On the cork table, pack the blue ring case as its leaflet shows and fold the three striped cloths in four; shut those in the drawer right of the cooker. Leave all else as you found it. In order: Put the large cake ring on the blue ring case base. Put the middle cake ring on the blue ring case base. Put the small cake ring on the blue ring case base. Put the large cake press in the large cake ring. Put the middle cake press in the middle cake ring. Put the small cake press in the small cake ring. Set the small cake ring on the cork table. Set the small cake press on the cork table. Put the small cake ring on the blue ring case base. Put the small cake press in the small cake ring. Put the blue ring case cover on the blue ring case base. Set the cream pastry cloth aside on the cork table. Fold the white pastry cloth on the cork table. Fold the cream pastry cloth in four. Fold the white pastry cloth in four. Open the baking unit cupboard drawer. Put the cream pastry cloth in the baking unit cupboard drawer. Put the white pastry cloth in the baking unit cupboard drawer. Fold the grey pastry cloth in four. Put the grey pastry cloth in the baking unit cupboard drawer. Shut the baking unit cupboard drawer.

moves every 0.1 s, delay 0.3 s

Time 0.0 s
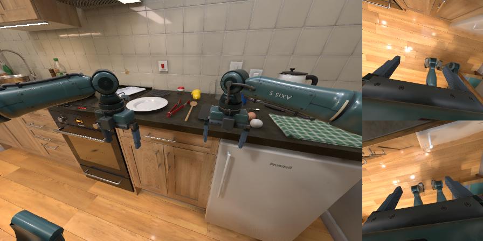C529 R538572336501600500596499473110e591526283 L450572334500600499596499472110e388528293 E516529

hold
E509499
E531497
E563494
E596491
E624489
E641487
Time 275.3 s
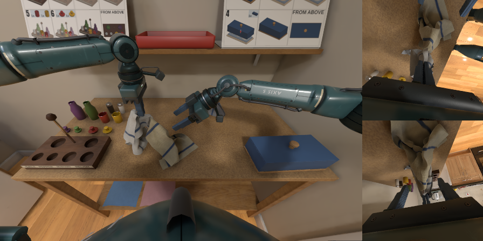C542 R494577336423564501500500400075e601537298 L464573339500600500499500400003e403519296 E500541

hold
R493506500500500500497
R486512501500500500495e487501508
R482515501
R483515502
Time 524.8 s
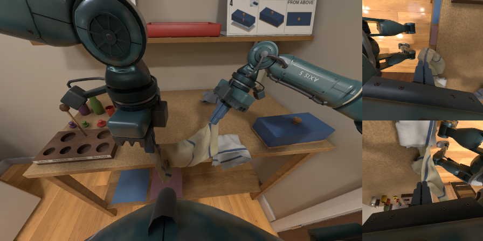C542 R527569324456588483537500407002e612542294 L482561291500600500508500600002e411487274 E494541

R498499496500501500500 L488515502500499500500
R498500496 L490513502
L493509501500499500500
R499500499 L495505500
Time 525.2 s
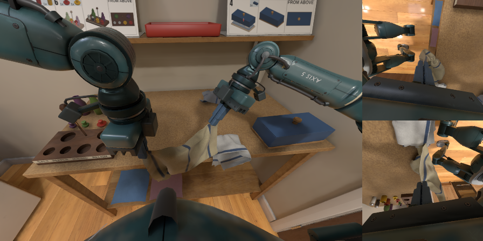C542 R526569323456588483535500407002e612542294 L477567291500600500506500600002e408489274 E494541

hold
R500500499 L499501500
hold
hold
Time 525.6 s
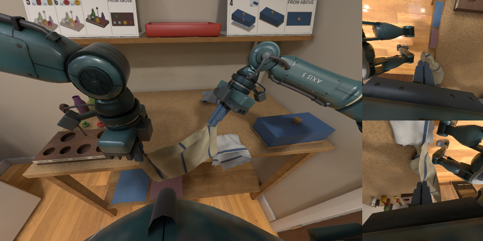C542 R526569322456588484535500406002e613542293 L474571291500600500504500600002e406491274 E494541

hold
hold
hold
hold
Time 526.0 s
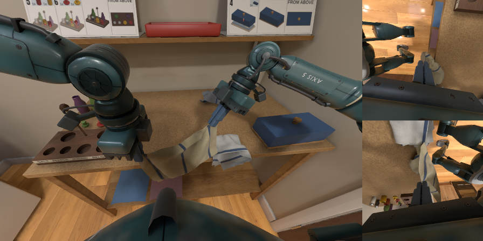C542 R526569322456588484535500406002e613542293 L474571291500600500505500600002e406491274 E494541

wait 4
R502497500500501500500 L500495504
R503493500 L500489507
R504491501500501500500 L500486509
R504491501500502500500 L501487509
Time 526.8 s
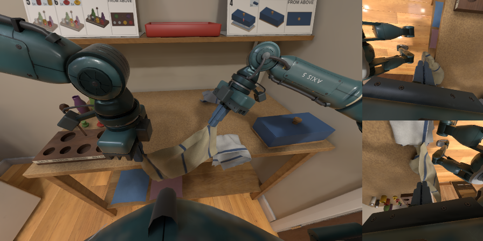C542 R526569322456588484535500406002e613542293 L474571291500600500505500600002e406491274 E494541

R504491500 L500487509
R504491500500501500500 L500487508
R504491500500502500500 L500487508
R504491501 L501488509
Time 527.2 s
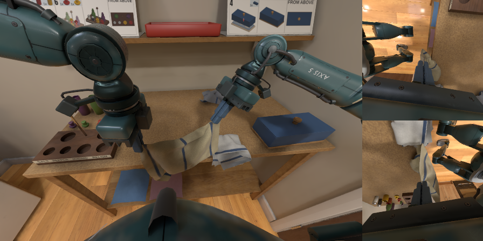C542 R527565322455588485532500405002e613540293 L474565295500600500505500600002e405490273 E494541

R504492501500501500500 L501488509
R504492501500502500500 L500487509
R504491500 L500487508
R504491500500501500500 L500487508e504495498
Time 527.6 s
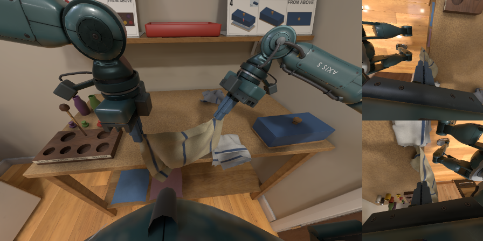C542 R529561322455588486530500405002e614539292 L475560299500600500505500600002e405490273 E494541

R504491500500501500500 L500487509
R504491500500502500500 L500487509
R504492500500502500500 L500488509
R504492501 L500487509
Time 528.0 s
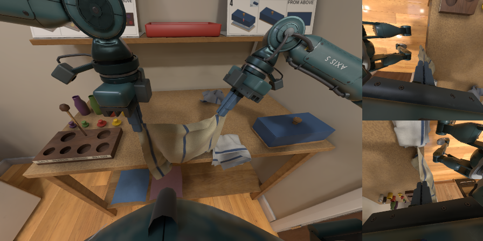C542 R531557322455588487528500404002e615538291 L475553303500600500505500600002e407488272 E494541

R504491501500502500500 L501487508
R504491500 L501488508
R504492500500502500500 L500489507
R503493501 L500490507
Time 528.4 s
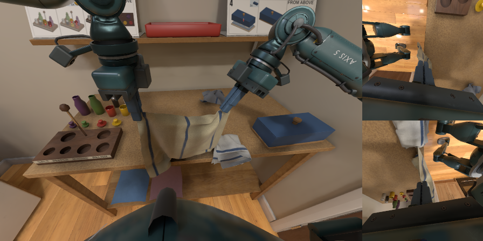C542 R533554322454588488526500403002e615537290 L475549307500600500505500600002e408488273 E494541

R502495500 L500493505
R501497500 L500496503
R501499500
hold
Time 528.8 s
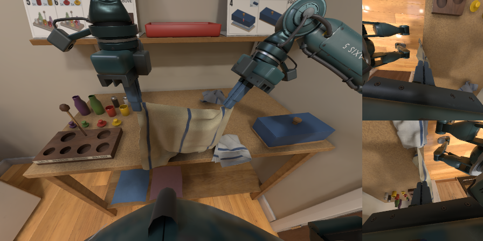C542 R534551322454588489523500403002e616535290 L475544310500600500505500600002e409487273 E494541

L500500500
hold
hold
hold
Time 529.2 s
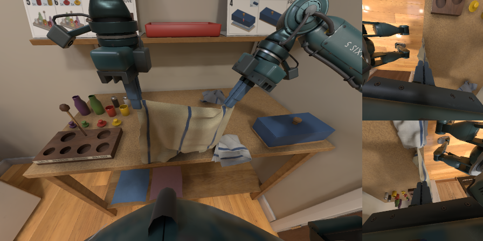C542 R534550322454588489523500403002e616535290 L475543310500600500505500600002e409487273 E494541

hold
hold
hold
hold
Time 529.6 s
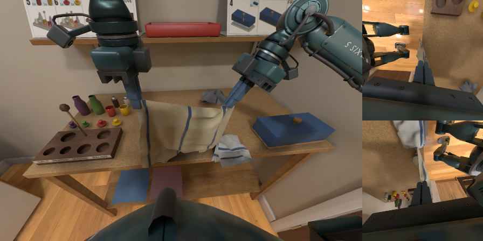C542 R534550322454588489523500403002e616535290 L475543310500600500505500600002e409487273 E494541

hold
hold
hold
hold
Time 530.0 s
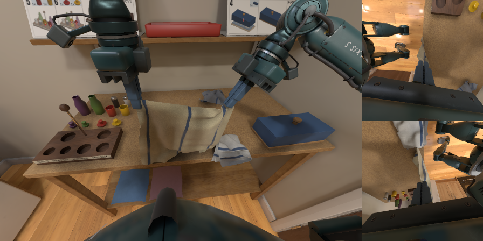C542 R534550322454588489523500403002e616535290 L475543310500600500505500600002e409487273 E494541

hold
hold
R500497499 L500499500
R500493498 L500497500
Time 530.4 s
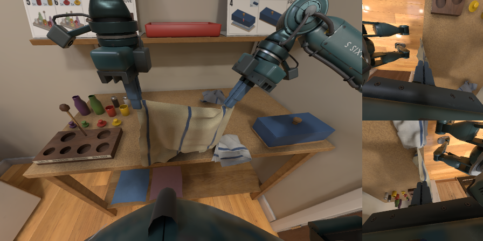C542 R534550322454588489523500403002e616535290 L475543310500600500505500600002e409487273 E494541

R501491498 L500496500
R501491498 L499496500
R501492498 L499496500
R500492498 L500496500
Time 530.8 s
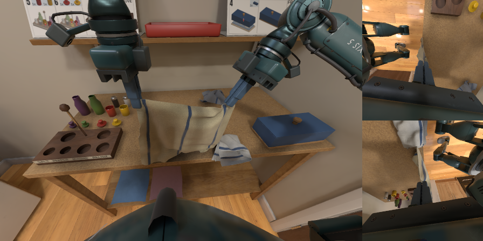C542 R534549322454588489523500403002e616535290 L475543310500600500505500600002e409487273 E494541

R500491498 L500497500
R501491499 L500497500
R501492499 L500496500
R501492498 L500496500
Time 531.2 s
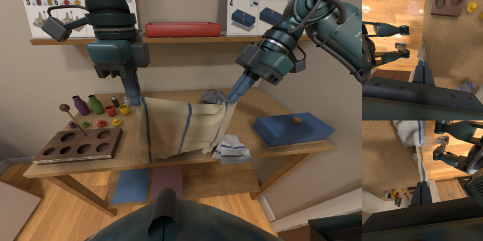C542 R535545321454588489524500403002e615533290 L475541310500600500505500600002e409487273 E494541

R500492498 L499497500
R500493498 L499498500
R500496499 L500498500
R500497499
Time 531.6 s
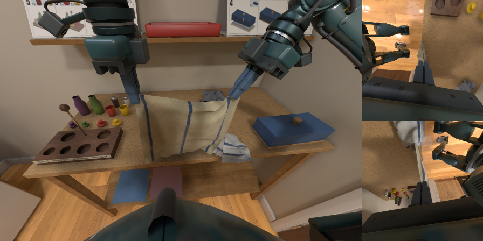C542 R535541320454588489523500403002e615532291 L475540310500600500505500600002e410487272 E494541

hold
hold
hold
hold
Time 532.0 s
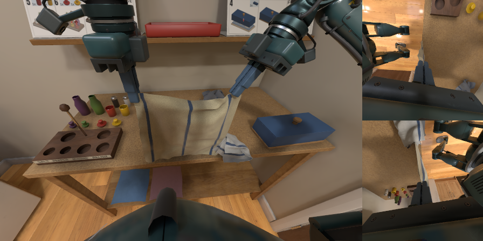C542 R535540320454588489523500403002e614531291 L475539310500600500505500600002e410486272 E494541

hold
hold
hold
R499500496 L497500497
R497500492 L495500493
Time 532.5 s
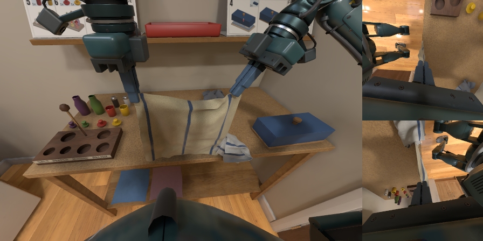C542 R535540320454588489524500403002e614531291 L475539310500600500505500600002e410486272 E494541

R495499489 L495500491
R495499489 L495500492
R496500490 L495501492
R496500490 L495500492
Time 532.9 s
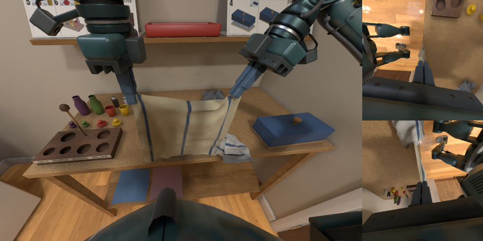C542 R534540317454588489524500403002e615531290 L473539308500600500505500600002e408486271 E494541

R496499489 L495500492
R496499489e502496497 L494501493e495498493
R496501491 L495502493
R496502492 L495503494
